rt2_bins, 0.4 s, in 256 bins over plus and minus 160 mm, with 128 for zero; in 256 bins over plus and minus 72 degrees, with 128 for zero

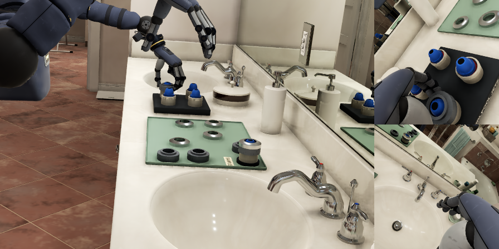R 390 -420 335, 0 0 -100, 98 -20 0, 96, tips 15 -12 123, 21 106 124, 4 106 125, -13 107 122, -28 104 102. L 522 408 68, 0 1 -100, -82 57 1, 50, tips 15 -13 124, 23 -78 125, 6 -78 125, -10 -42 56, -22 -42 51. Base. Camera 202 -1426 497, 20 93 -29, 98 -19 8

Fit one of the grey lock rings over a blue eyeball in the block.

0 128 128 128 128 128 128 0 128 128 128 128 128 128 128 128 128 128 128 128 128 128 128 127 128 127 128 128 54 161 127 128 129 128 128 128 128 128 128 128 128 128 128 128 128 128 128 128
